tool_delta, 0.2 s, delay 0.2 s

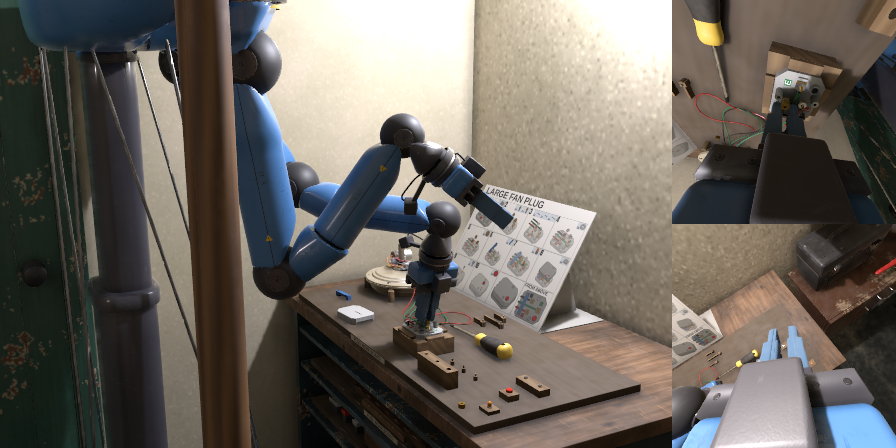R 279 290 1273, 77 64 -1, -1 0 -100, 14. L 178 552 1518, -12 97 23, -89 0 -45, 11. Base. Camera 638, 0 23 97, 100 2 0

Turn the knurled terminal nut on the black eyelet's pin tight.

R500500500 L500500500502500507515 B500500500
